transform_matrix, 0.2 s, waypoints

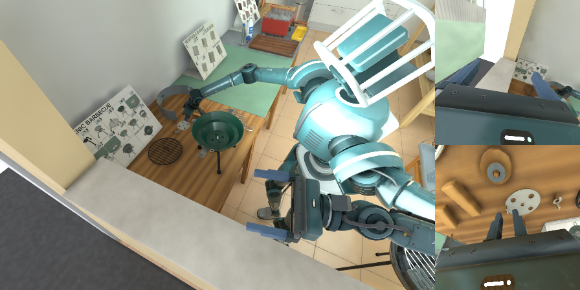R 608 -441 40, 33 -19 -92, 50 87 -1, 22. L 394 320 530, 95 -30 -7, -30 -95 1, 110. Base. Camera 488 498 941, -4 -62 -78, -100 7 0
right matrix: -0.804 0.496 0.328 0.608 0.457 0.868 -0.193 -0.441 -0.380 -0.005 -0.925 0.040; gripper: 0.022
left matrix: 0.071 -0.298 0.952 0.394 -0.012 -0.955 -0.298 0.320 0.997 0.010 -0.071 0.530; gripper: 0.110
base: 0.000 0.000 0.000

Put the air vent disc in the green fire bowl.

right matrix: -0.805 0.493 0.330 0.615 0.451 0.870 -0.198 -0.444 -0.384 -0.011 -0.923 0.022
left matrix: 0.070 -0.298 0.952 0.394 -0.012 -0.955 -0.298 0.320 0.997 0.009 -0.071 0.530
